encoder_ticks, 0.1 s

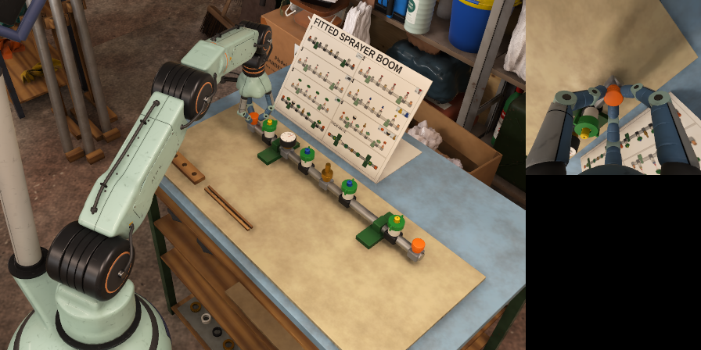R joints -25 54 47 -3 72 16, 598 290 75, 0 0 -100, 99 17 0, 23, tips 0 -19 146, 17 10 146, -16 9 146. Torso joints 280. Base. Camera -195 -682 1104, 46 54 -71, 76 -65 0
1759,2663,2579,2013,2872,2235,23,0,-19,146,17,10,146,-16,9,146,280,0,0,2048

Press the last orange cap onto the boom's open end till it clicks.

1759,2665,2581,2012,2868,2235,25,0,14,124,-22,-12,112,23,-15,111,280,0,0,2048
